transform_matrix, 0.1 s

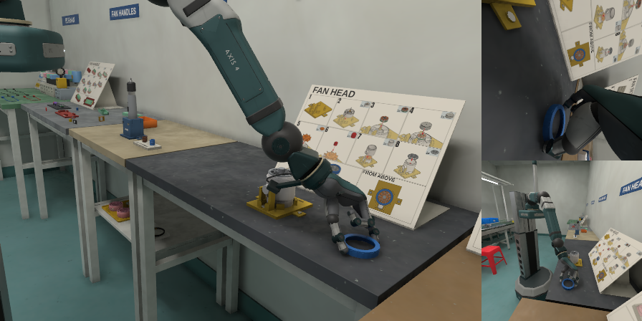R 707 -320 15, 13 -57 -81, 97 22 0, 44, tips 15 6 124, 15 86 125, 6 44 66. Base. Camera 321 -860 343, 26 93 -27, 97 -26 4
matrix: -0.180 0.975 0.133 0.707 0.788 0.224 -0.574 -0.320 -0.589 0.001 -0.808 0.015; gripper: 0.044; thumb: 0.015 0.006 0.124; index: 0.015 0.086 0.125; middle: 0.006 0.044 0.066
base: 0.000 0.000 0.000

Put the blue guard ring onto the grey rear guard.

matrix: -0.181 0.974 0.134 0.706 0.788 0.225 -0.573 -0.320 -0.589 0.002 -0.808 0.034; gripper: 0.029; thumb: 0.016 0.020 0.123; index: 0.016 0.072 0.124; middle: 0.006 0.044 0.065
